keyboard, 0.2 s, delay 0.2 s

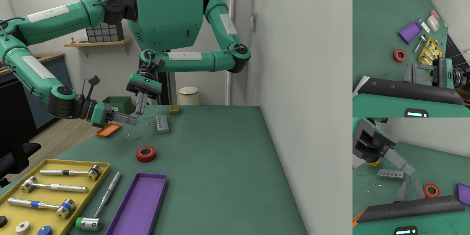R -165 309 628, 86 46 21, 32 -18 -93, 20. L -138 281 641, -12 56 -82, -85 -48 -20, 1. Camera 401, -3 44 90, 100 7 0

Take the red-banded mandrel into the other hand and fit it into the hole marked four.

R> a15 r13 s6 L> d10 f5 w14 i3 l4 x1
